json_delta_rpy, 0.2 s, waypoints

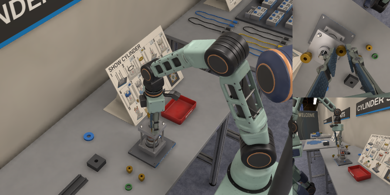R 428 -36 185, -1 -2 -100, -69 72 0, 24. Camera -104 858 1289, 40 -62 -67, -85 -53 -1

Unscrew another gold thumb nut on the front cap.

{"arm": {"position": {"x": -0.2, "y": -0.3, "z": 0.0}, "rotation": {"roll": 0.8, "pitch": 0.2, "yaw": 40.8}, "grip": 0.11}}
